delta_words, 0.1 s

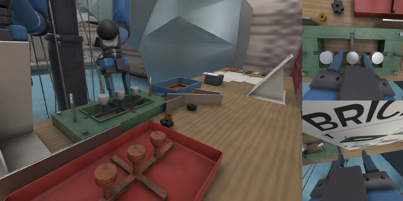R -320 108 352, 0 100 0, -64 0 -77, 56. L -104 185 550, 22 94 -25, -75 0 -66, 56. Base. Camera 279, 2 36 93, 100 -5 0

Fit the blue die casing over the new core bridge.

R right 9 away 9 close 28 L up 13 B500500500
